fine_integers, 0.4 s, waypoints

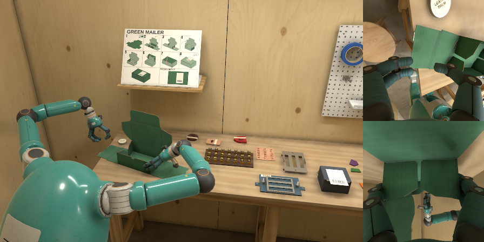R 552 -67 868, 3 79 -61, -100 2 -3, 126, tips 0 -85 139, 12 68 146, -12 71 146. L 548 277 893, 3 -38 -93, 20 -90 37, 37, tips 0 28 130, 12 -26 129, -12 -26 129. Base. Camera -609 -904 1863, 76 44 -47, 49 -87 -2
55176,-6732,86836,-16599,16706,7869,12610,0,-8480,13924,1152,6833,14582,-1151,7057,14572,54800,27676,89323,27389,2905,-143,3724,0,2805,13034,1151,-2641,12934,-1152,-2616,12906,0,0,0

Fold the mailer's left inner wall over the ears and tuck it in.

55013,-6605,85932,-16746,16754,7967,12251,0,-6265,14828,1151,4342,14976,-1152,6175,14867,54848,27438,87264,27844,299,861,4606,0,3170,12940,1152,-3005,13102,-1151,-3145,13080,-2,-18,0
